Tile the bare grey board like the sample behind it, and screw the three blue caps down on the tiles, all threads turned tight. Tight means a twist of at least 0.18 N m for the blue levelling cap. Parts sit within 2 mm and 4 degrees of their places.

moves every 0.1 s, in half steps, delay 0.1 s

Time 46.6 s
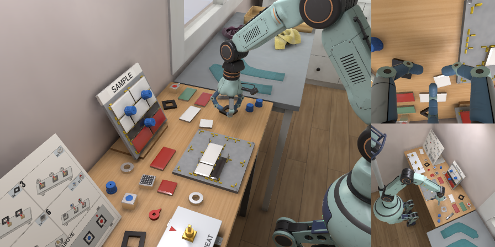C537 R540667490498600498413498450039t500472634i523513632m477513633e584551436

R539500601501544499500
R539500601501544499500
R537500603501544499500
R537502600501542499500
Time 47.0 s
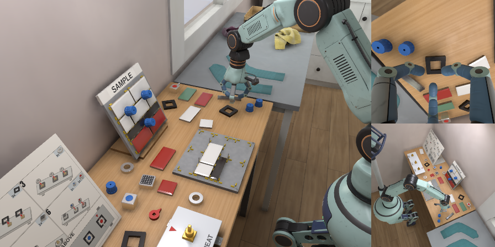C537 R549667512499600499402499481037t500473633i523513633m477513633e586558447

R533508584501536499500
R525518566501528499500
R515528542503518500500
R506536520503510500500
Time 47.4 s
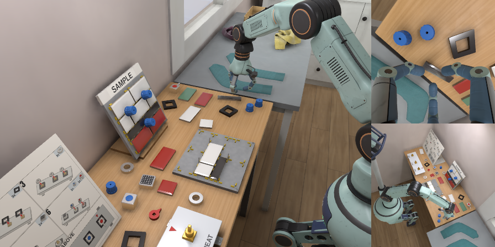C537 R556668531500600499400500509037t500473633i523513633m477513633e588568459

R503530506
R501520501
R500510500
hold
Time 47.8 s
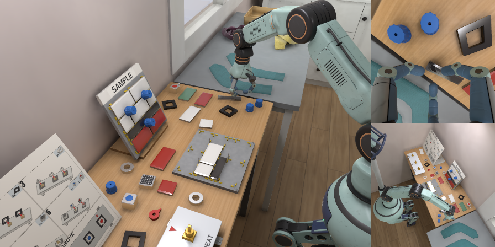C537 R557675533500600500401500514037t500473633i523513633m477513633e588572462

hold
hold
R503510500
R503520500
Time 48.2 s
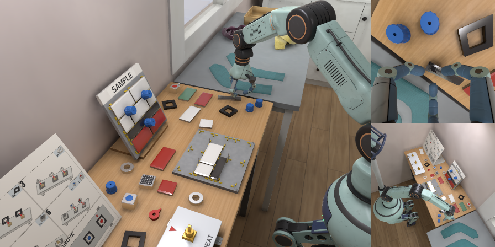C537 R557675534500600501401500514037t500473633i523513633m477513633e588572462

R501528501
R500530500
R500528500
R500522500
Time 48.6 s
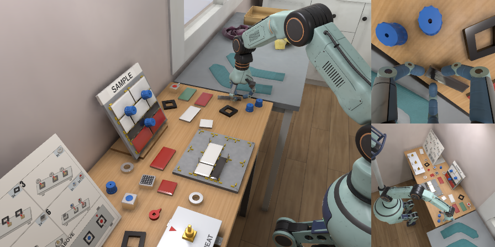C537 R558681534500600500401500514037t500473633i523513633m477513633e587574463

R500512500
R500508500
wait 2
Rt500504500i496498500m504498500
hold
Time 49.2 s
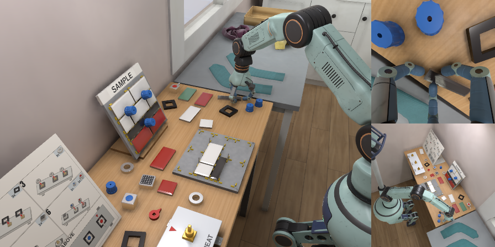C537 R558683534500600501401500514037t500473632i523513632m477513632e587576464

hold
Rt500503501i496498501m504498501
Ri501501501m499501501
Rt500503501
Rt500499499i498499499m502499499
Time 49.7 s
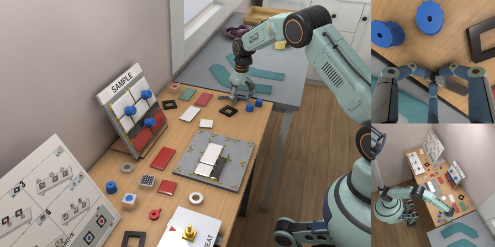C537 R558683534500600501401500514029t500479632i519511632m481511632e587576464

Rt500501499i495497498m505497498
Rt500503498i492495496m508495496
Rt500504498i491495496m509495496
Rt500504498i492496496m508496496
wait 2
R500502500
R500496500
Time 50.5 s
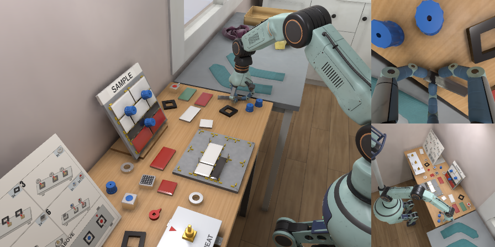C537 R558684534500600501401500514026t500479631i518510631m482510631e587576464

R501486499
R501476499
R499466496500498500500
R497460489500494500500
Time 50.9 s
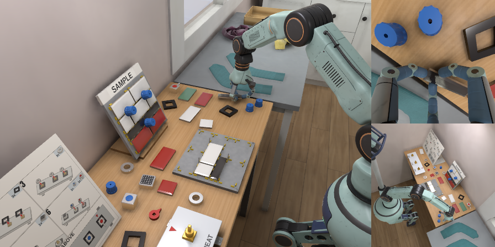C537 R558680533500600501401500513026t500479631i518510631m482510631e587574463

R492462470500486500500
R489466448500476500500
R483474425500464500500
R478484407499454499500
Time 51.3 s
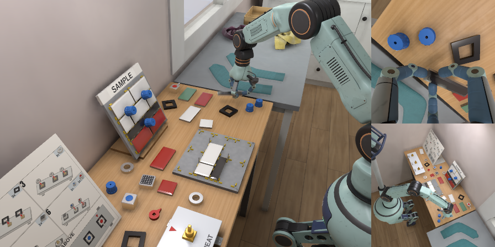C537 R556672525500600501400500499026t500479631i518510631m482510631e587567457

R477492400499450499500
R478496396499448501500
R478498396499450501500
R477500397499450499500
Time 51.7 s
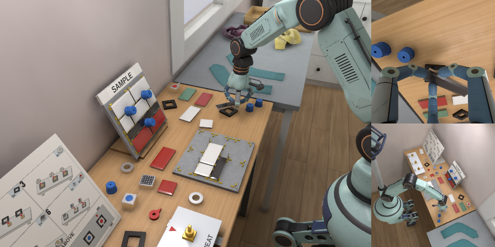C537 R551671503500600501407500462026t500479631i518510631m482510631e586555444

R475500396499448499500
R475500396499448501500
R477500394499450501500
R477500397499450499500
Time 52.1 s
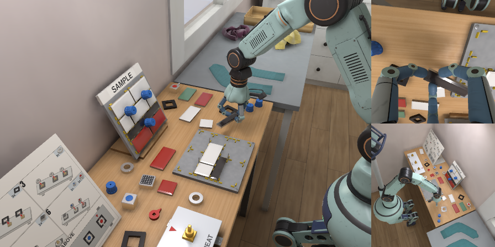C537 R545671480500600501429500429026t500479631i518510631m482510631e586548432

R480500408499454499500
R483500420497460500500
R488500441499472501500t500503499i492498496m508498496
R492502465499482501500
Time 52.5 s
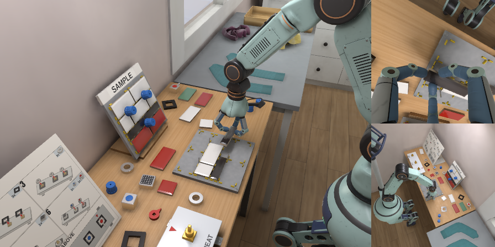C537 R541671460500600501456501410026t500479631i518510631m482510631e586544423

R495504485
R499506496
R500506500
R500504500
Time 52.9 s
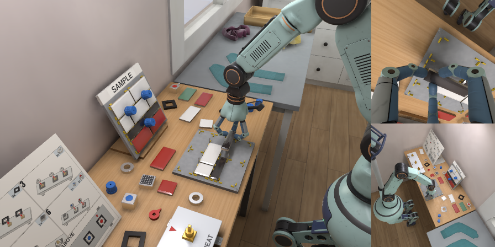C537 R540672457500600500461500408026t500479631i518510631m482510631e586543421

hold
hold
hold
R501506501503500497500
R500514503504498496500
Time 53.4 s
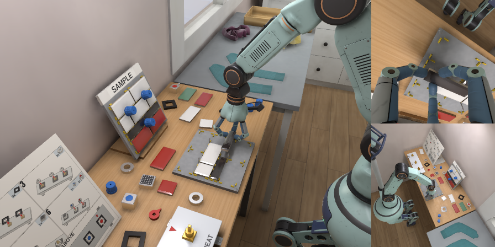C537 R540672457500600500461500408026t500479631i518510631m482510631e586544421

R499522501503500494500
R501524501503500494500
R501520501
R500516500
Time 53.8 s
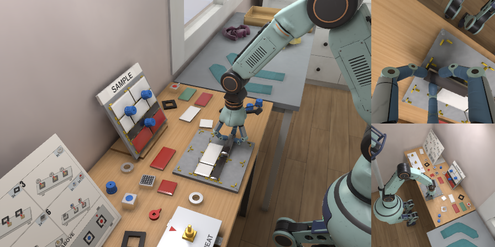C537 R540677458504600503461504408026t500479631i518510631m482510631e582546423

R501514499
R500510500
hold
R500502500
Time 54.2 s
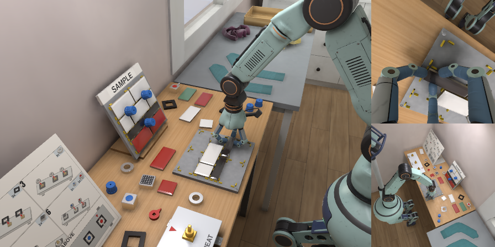C537 R540679458504600503461504408025t500479631i518510631m482510631e581548424

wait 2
Rt500502499i494498497m506498497
Rt500501500i498499499m502499499
Rt500499500i501500500m499500500
Rt500497500i503502500m497502500
Rt500497500i502501500
